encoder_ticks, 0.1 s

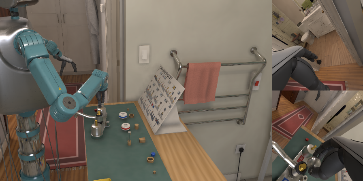R joints 7 47 -21 122 59 -67 -20, 354 -207 146, 0 0 -100, 56 83 0, 28, tips 15 24 124, 24 67 125, 6 68 125. L joints 49 79 -80 131 23 -62 83, 371 335 162, 0 0 -100, -98 -20 0, 96, tips 15 12 123, 21 -106 124, 4 -106 125. Torso joints 481. Base. Camera -210 -1383 780, 52 76 -39, 83 -55 2
2125,2583,1808,3436,2717,1287,1824,28,15,24,124,24,67,125,6,68,125,2603,2942,1143,3535,2311,1342,2992,96,15,12,123,21,-106,124,4,-106,125,481,0,0,2048

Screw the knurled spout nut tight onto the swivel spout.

2103,2589,1812,3445,2711,1302,1822,14,16,39,120,23,60,124,6,60,123,2603,2943,1143,3536,2311,1342,2993,96,15,12,123,21,-106,124,4,-106,125,481,0,0,2048
